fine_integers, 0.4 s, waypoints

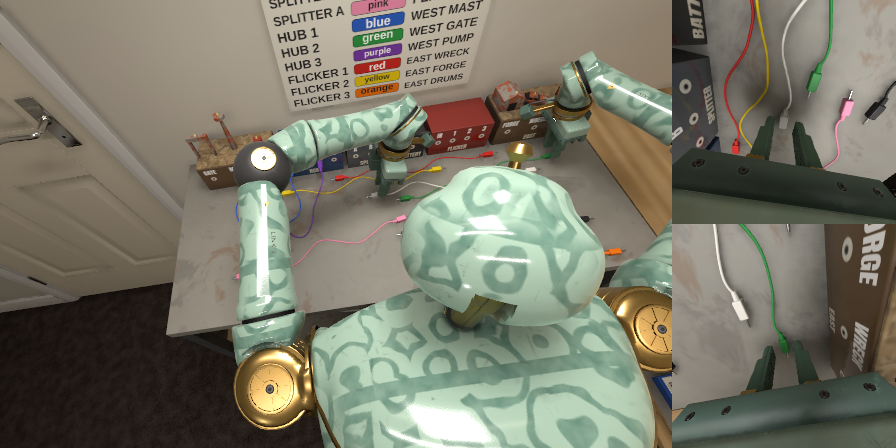R 599 -432 35, -1 -17 -99, 100 -3 0, 26. L 562 12 41, 0 18 -98, -100 1 0, 26. Base. Camera 85 122 692, 51 2 -86, -13 -99 -9
59933,-43163,3543,21604,21051,-1871,2606,56166,1153,4068,-21225,21347,1884,2599,0,0,0

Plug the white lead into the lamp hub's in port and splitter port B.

59937,-43099,4062,21598,21050,-1876,2606,56159,1151,4072,-21225,21347,1882,2599,-7,-64,1
